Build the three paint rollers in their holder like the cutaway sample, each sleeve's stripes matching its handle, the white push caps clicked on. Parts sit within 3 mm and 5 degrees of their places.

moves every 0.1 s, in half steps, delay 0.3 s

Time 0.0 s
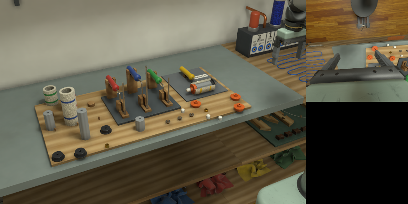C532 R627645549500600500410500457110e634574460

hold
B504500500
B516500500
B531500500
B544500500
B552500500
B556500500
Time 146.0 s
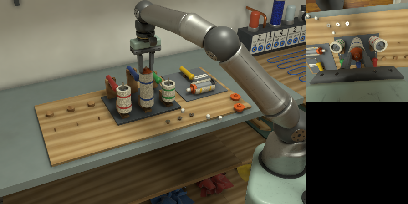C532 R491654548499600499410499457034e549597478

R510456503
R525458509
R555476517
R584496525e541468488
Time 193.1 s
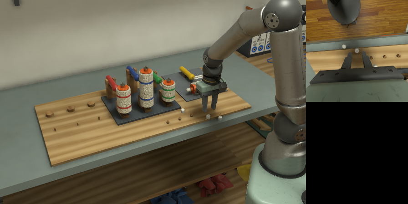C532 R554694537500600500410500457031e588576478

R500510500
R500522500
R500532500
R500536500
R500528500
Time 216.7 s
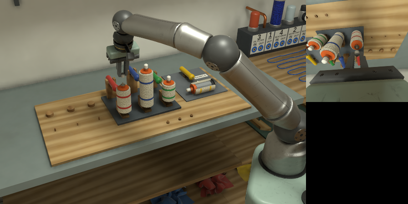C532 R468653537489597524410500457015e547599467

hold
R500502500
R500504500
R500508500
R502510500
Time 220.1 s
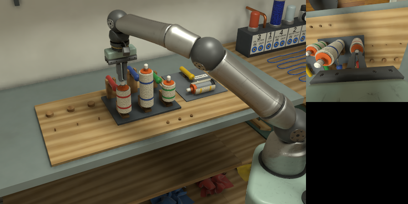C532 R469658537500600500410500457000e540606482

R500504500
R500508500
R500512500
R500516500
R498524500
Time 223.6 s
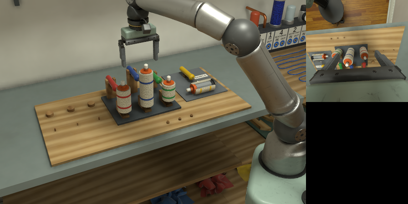C532 R487632521500600500410500457110e560589469

hold
hold
hold
hold
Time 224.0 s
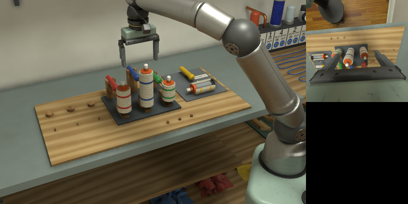C532 R487632521500600500410500457110e560589469

done
